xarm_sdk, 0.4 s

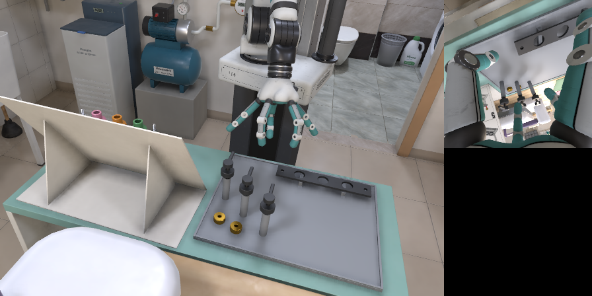R 416 211 125, 39 21 -90, 77 46 44, 111, tips 0 -64 146, 113 -36 129, 37 52 147, -37 51 147, -112 -36 130. Base. Camera 1134 447 634, -71 -38 -60, -50 86 5
arm.set_servo_cartesian([415.7, 210.9, 125.3, 154.0, 1.1, 120.5])
arm.set_gripper_position(599)
arm.move_thumb(0.0, -63.8, 146.4)
arm.move_index(113.1, -36.4, 128.7)
arm.move_middle(37.4, 51.6, 146.8)
arm.move_ring(-37.5, 51.4, 146.5)
arm.move_little(-112.1, -36.2, 129.9)
base.move(0.0, 0.0, 0.0)

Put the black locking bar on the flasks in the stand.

arm.set_servo_cartesian([376.2, 313.5, 94.6, 158.7, -11.2, 106.9])
arm.set_gripper_position(603)
arm.move_thumb(0.0, -63.5, 146.4)
arm.move_index(113.0, -36.3, 128.8)
arm.move_middle(37.9, 51.2, 146.6)
arm.move_ring(-37.7, 51.8, 146.5)
arm.move_little(-112.7, -35.8, 129.0)
